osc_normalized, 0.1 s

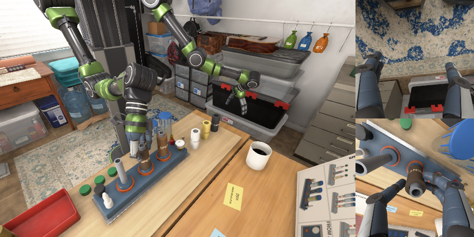R 640 -146 981, 0 0 -100, -73 69 0, 34, tips 0 -26 145, 12 25 146, -12 25 147. L 442 593 790, 0 0 -100, -100 0 0, 126, tips 0 75 145, 12 -74 147, -12 -74 147. Base. Camera 1014 -248 1383, -68 44 -59, 55 84 -1

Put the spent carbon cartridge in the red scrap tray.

[0.000, 0.000, 0.000, 0.000, 0.000, 0.000, 0.73, 0.000, 0.000, 0.000, 0.000, 0.000, 0.000, 0.000, 0.000, 0.000, 0.000, 0.000, 0.000, 0.000, 0.000, 0.000, -1.00, 0.000, 0.000, 0.000, 0.000, 0.000, 0.000, 0.000, 0.000, 0.000, 0.000, 0.000, 0.000]
